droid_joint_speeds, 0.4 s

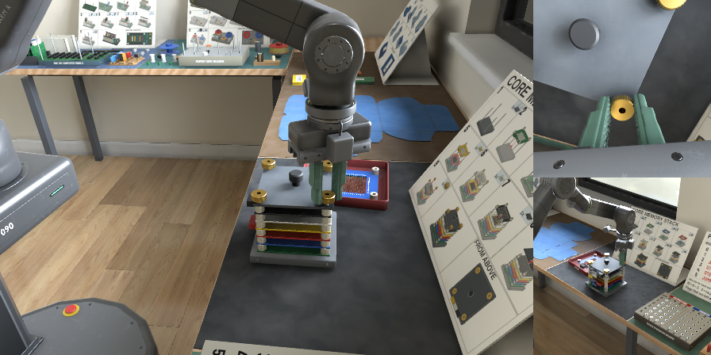R joints -10 59 55 1 66 66, 711 46 882, -1 1 -100, 83 55 0, 23. Torso joints 453. Base. Camera 789 -516 1241, -26 83 -50, 96 27 -4

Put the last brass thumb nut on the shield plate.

[-0.01, 0.00, 0.00, -0.02, 0.00, 2.27, 1.00, 0.000, 0.000, 0.000, 0.000]
